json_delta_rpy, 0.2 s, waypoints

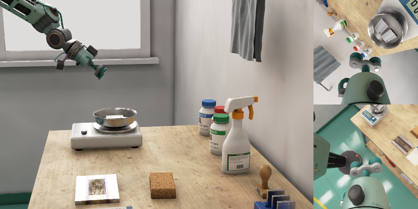R 471 -33 352, -10 56 -82, 96 26 6, 40. L 495 484 238, 68 37 -63, -72 47 -51, 40. Camera 1582 -656 521, -58 77 -24, 80 60 0

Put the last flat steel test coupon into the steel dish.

{"done": true}
